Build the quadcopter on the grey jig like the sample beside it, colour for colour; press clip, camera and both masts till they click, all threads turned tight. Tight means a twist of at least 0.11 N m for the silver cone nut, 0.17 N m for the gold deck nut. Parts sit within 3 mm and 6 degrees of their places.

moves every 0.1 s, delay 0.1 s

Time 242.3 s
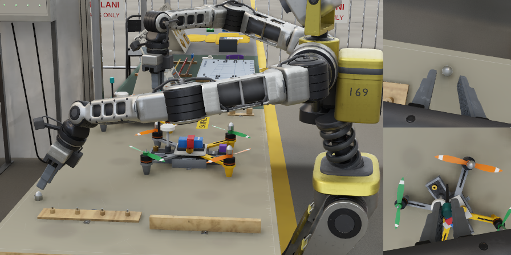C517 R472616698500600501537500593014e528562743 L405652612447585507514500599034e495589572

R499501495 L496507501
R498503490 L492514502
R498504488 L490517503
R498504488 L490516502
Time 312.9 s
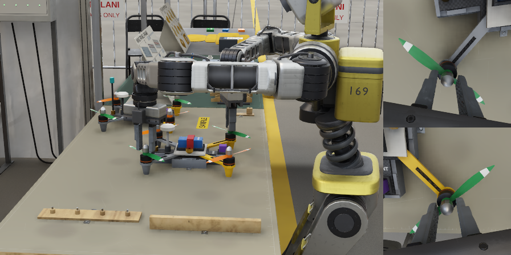C517 R527646713500600500472500596029e562587775 L465646660500600500595500469029e490579593

R500500500500445500500 L500500500500439500500
R500500500500445500500e499496500 L500500500500439500500e500495501
R500500500500446500500 L500500500500440500500
R500500500500446500500 L500499500500440500500
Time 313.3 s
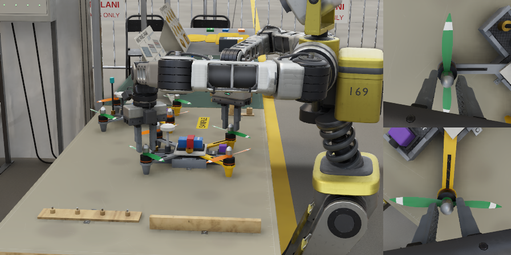C517 R527646713500600500407500537029e562586775 L465646660500600500577500564029e490578593

R500500500500445500500 L500500500500439500500
R500500500500445499500e499497500 L500500500500439500500
R500500500500445499500 L500500500500440500500
R500500500500445500500 L500500500500440500500
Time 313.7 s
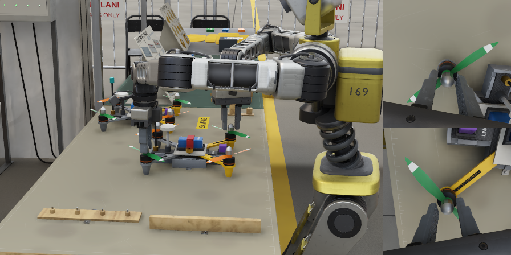C517 R527646713500600500405500467029e562585775 L466646659500600500509500600029e490577593

R500500500500447500500 L500500500500441500500
R500500500500455500500 L500500500500447500500
R500500500500465500471e500495501 L500500500500457500471
R500500500500480500500 L500500500499475500500e501495501
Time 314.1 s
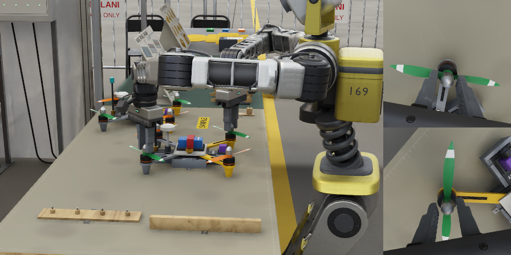C517 R527646713500600500450500413024e562585775 L466646659500600500434500575028e490577593

R500500500500493500500
L500500500500499500500
R500500500500503500500 L500500500500504500500
R500500500500518500500 L500500500500525500500
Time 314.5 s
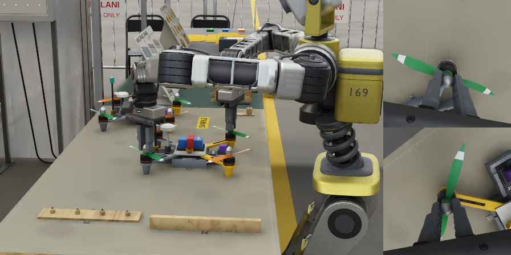C517 R527646713500600500459500409018e562584775 L466646660500600500425500566018e490575593

R500500500500536500500 L500500500500547500500
R500500500500550500500 L500500500500558500500
R500500500500557500500 L500500500500560500500
R500500500500560500500 L500500500500561500500
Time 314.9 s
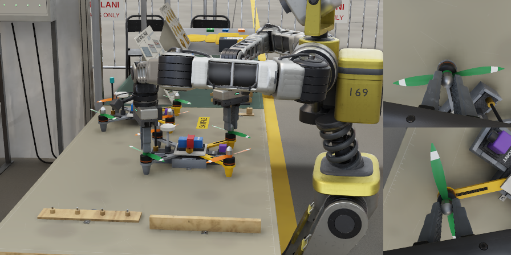C517 R527646713500600500411500454018e562585775 L466646660500600500493500600018e490577593

R500500500500560500500e501499501 L500500500500561500500
R500500500500560500500 L500500500500560500500
R500500500500561500500 L500500500500560500500
R500500500500561500500 L500500500500561500500
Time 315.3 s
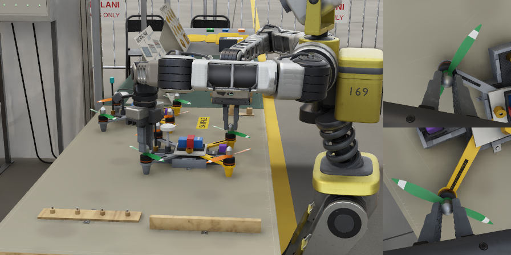C517 R527646713500600500408500540018e562586775 L466646660500600500573500568018e490578593

R500500500500561500500 L500500500500561500500
R500500500501561500500e499500500 L500500500500561500500
R500500500501560500500 L500500500500561500500
R500500500500560500500 L500500500500560500500e500500500
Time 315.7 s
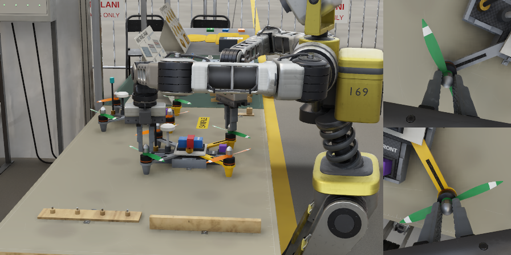C517 R527646713500600500463500593018e562587775 L466646660500600500600500496018e490579592

R500500500500561500500 L500500500500560500500
R500500500501561500500 L500500500500561500500
R500500500501560500500 L500500500500561500500
R499500501500555500500e500499500 L500500499500561500500
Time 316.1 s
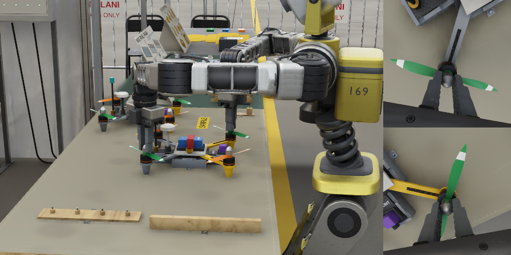C517 R527646713500600500548500588019e562588775 L466646660500600500560500420018e490580592

R500500501500547500500 L500500500500557500500e500498501
R500500500500528500500 L500500500500537500500
R500500499500510500500 L500500500500515500500
R500500500500502500500
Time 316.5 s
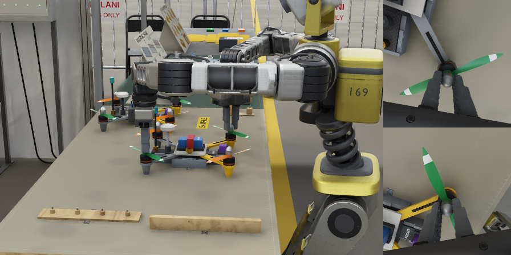C517 R527646713500600500586500550018e562587775 L465646660500600500500500400019e490580592

hold
R500500500500504500500 L500500500500504500500
R500500500500524500500 L500500500500524500500
R500500500500543500500 L500500499500543500500
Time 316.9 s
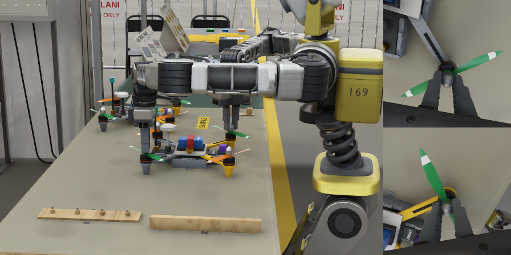C517 R527646713500600500590500544018e563588775 L465646660500600500493500400018e490580592

R500500500500534500500 L500500499500533500500
R499500500500515500500 L500500499499514500500
hold
L500500500500502500500
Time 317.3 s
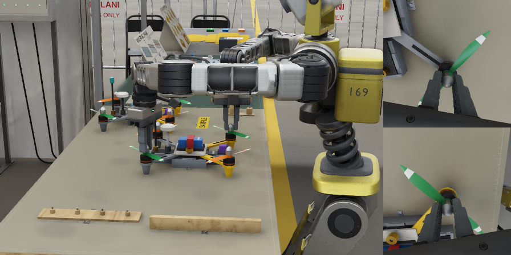C517 R527646713500600500600500508019e563589775 L465646660500600500457500410018e490580592

hold
R499500499500500500515 L500500500500501500516
hold
hold
L500500500
